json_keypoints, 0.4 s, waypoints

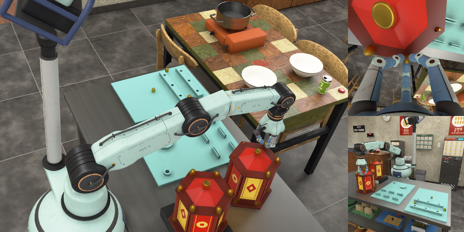R 697 -60 1036, 3 0 -100, 33 94 1, 11, tips 0 -12 146, 12 8 146, -12 7 146. Base. Camera -205 -809 2186, 38 62 -69, 89 -46 8
{"arm": {"points": [694.2, -59.8, 1155.5, 692.3, -74.6, 1035.4, 702.7, -44.9, 1035.7], "thumb": [0.0, -12.3, 145.6], "index": [12.1, 8.3, 146.3], "middle": [-12.2, 7.2, 145.9]}, "base": [0.0, 0.0, 0.000]}

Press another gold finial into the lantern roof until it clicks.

{"arm": {"points": [694.9, -59.5, 1143.2, 692.0, -73.5, 1023.2, 701.7, -45.9, 1023.3], "thumb": [-1.0, 8.8, 132.6], "index": [-15.2, -8.4, 125.0], "middle": [13.7, -6.7, 126.8]}, "base": [0.0, 0.2, 0.000]}
